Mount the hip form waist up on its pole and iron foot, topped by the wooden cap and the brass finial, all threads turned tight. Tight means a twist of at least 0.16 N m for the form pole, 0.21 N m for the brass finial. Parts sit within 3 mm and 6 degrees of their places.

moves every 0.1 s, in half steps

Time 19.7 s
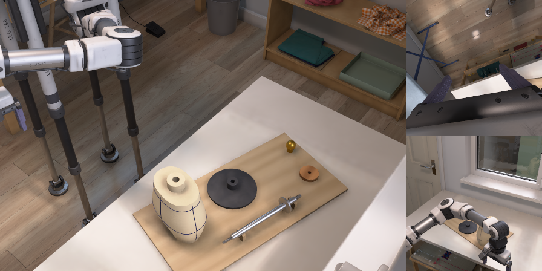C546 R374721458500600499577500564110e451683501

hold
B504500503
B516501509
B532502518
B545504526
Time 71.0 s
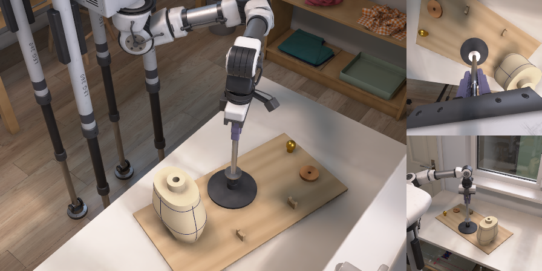C546 R522725464500600500463500407015e538683552

R499502502497602501500e503510499
R499502502497602501500
R499502502499602502500e502508501
R500502500499602502500e498494504
R499502502499602502500
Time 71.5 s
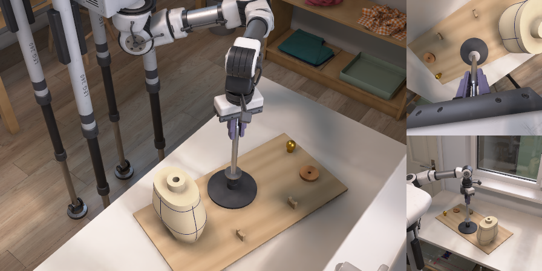C546 R522725464501600500403501475015e538684551

R499502502499600502500e503508504
R501502503499602502500e499494506
R501502503499602502500
R501502503499602502500e504512502
R502502501499594502500e498496504
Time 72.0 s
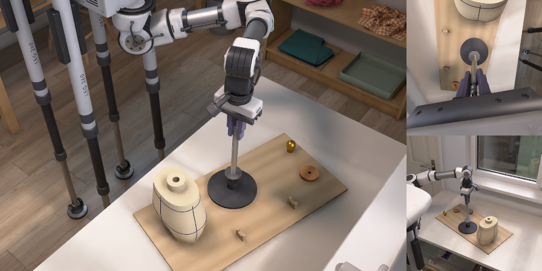C546 R522725464501600500422501563015e538685551

R502502501498582504500
R502502501499566502500
R502502501499552502500
R502502501500542500500
R502502501500536500500
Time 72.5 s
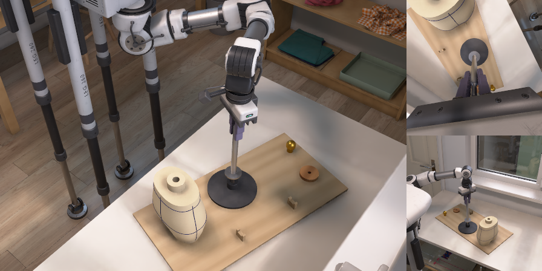C546 R522725465500600500463500593015e539687551

R502502501500526500500
R500502500
hold
hold
R500502500500502500516
hold
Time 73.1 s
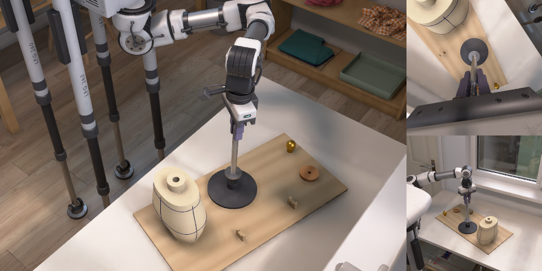C546 R522725465500600500470500596017e539687551

hold
hold
R500496500500500500526e497490501
R500488500e495478502
R500476500500500500529e492470503
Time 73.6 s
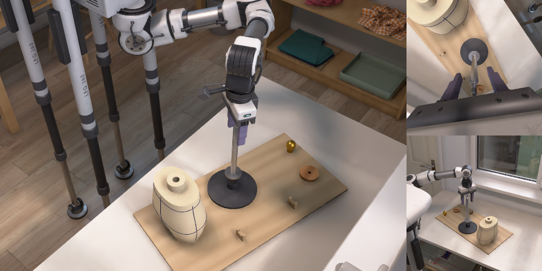C546 R522723465500600500471500596064e539685552

R498458499
R495444497501498503500
R487436490499496506500
R475438482498494510500
R458450471495490515500
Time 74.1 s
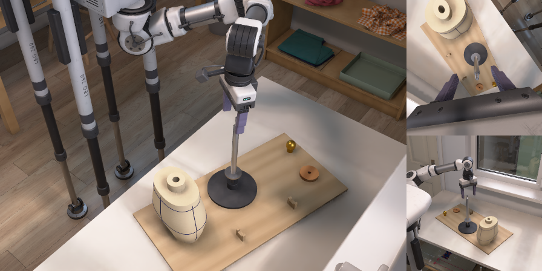C546 R518708462495600498468500595074e536678548

R447470462493484519500
R437496455490480522500
R433520450487478527500
R435538451485478528500
R440550454485478528500
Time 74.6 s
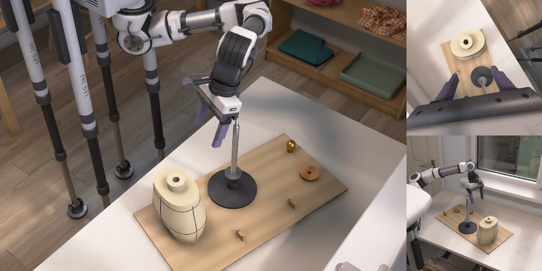C546 R501711450474595485450500587074e537683542

R443558457484478525500
R448560460484478524500
R458552467486482520500
R465542475488486516500
R477530483490490511500
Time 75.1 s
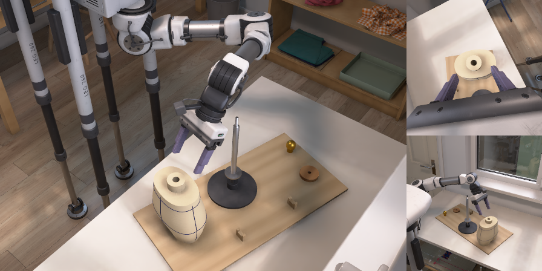C546 R489725441461586468437500577074e540696542

R485518489494494508500
hold
hold
hold
R498504499
R497510496498500499500
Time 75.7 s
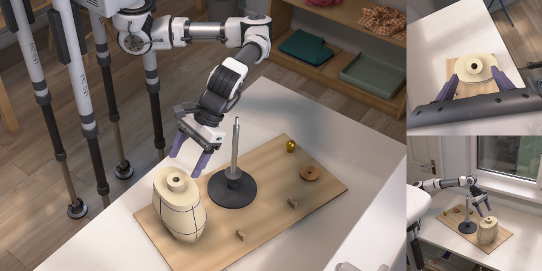C546 R488726440459585466435500576074e540699543

R493520492
R489526490
R485532489
R484536488
R485534489
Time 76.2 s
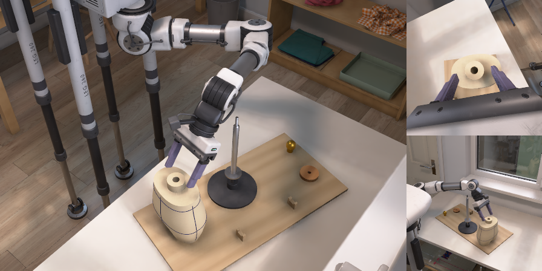C546 R485734437459585465435500576074e540702541

R487528490
R492520494
R495514497
R496506498
R498502499
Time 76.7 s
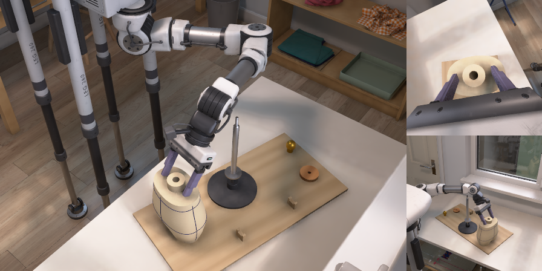C546 R483739436459585465435500576074e540704539

hold
R500500500501500498463
hold
hold
hold
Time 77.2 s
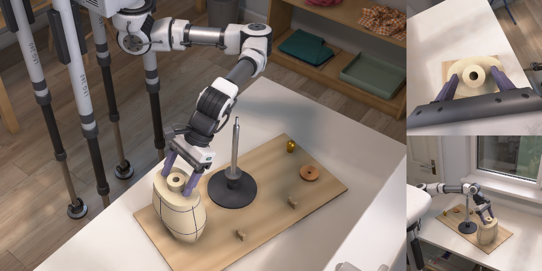C546 R483739435460585466435501576074e540704539

hold
hold
hold
hold
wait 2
R500490500500500500490
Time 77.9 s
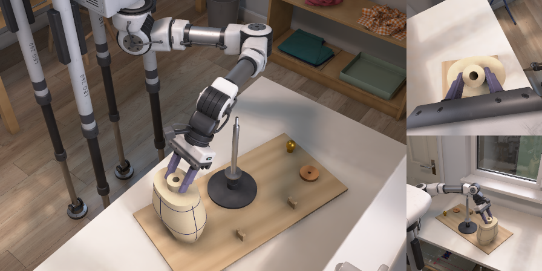C546 R483739436460585466436501576045e540704539

R500478500
R504456502
R506438505
R510416507
R513402510499500502500
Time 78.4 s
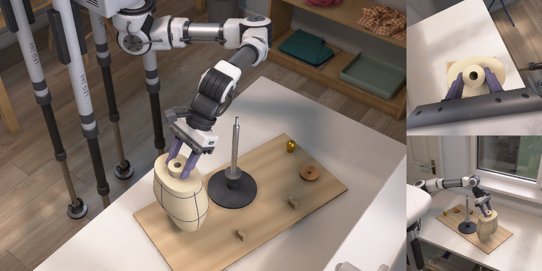C546 R484723437460585466436500576045e539698539

R516394512
R518392513
R518390513
R520392514
R520392514
